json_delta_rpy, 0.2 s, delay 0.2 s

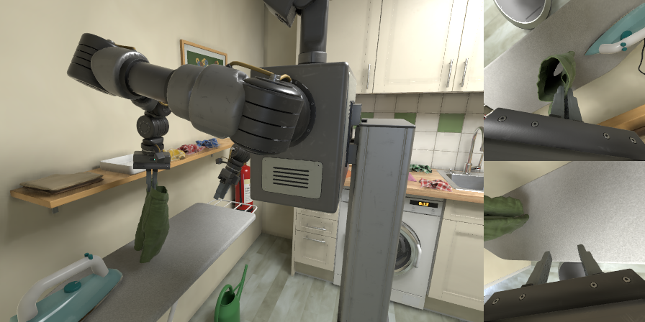R 461 -247 1052, 33 34 -88, 11 -94 -32, 51. L 549 44 1172, 15 0 -99, 71 70 11, 4. Base. Camera -75 643 1451, 42 -88 -23, -90 -43 -1

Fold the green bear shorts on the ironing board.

{"left": {"position": {"x": -5.6, "y": 0.0, "z": -14.5}, "rotation": {"roll": -0.1, "pitch": -1.3, "yaw": 0.0}, "grip": 0.00}}
